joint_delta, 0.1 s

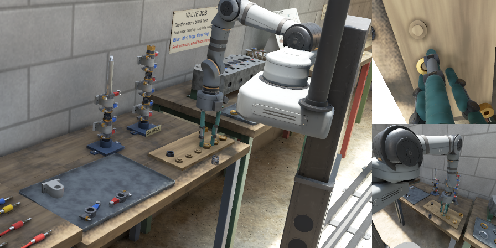R joints 94 -76 74 102 10 10 -141, 354 -244 33, -6 5 -100, 95 31 -4, 39. Torso joints 832. Base. Camera -172 1478 812, 31 -87 -37, -92 -38 12

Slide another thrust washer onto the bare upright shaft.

R494503450536485515521498
